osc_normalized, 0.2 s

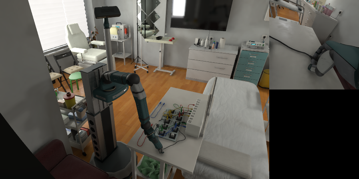R 641 -106 845, 16 23 -96, 83 -55 1, 2, tips 19 33 105, 19 58 107, 6 44 67. Base. Camera 1026 -962 1915, -51 71 -49, 82 57 -3

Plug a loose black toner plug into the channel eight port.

[-0.006, -0.011, 0.000, -0.212, 0.106, 0.299, 0.96, 0.000, 0.000, 0.000, 0.000, 0.000, 0.000, 0.000, 0.000, 0.000, 0.000, 0.000, 0.000]
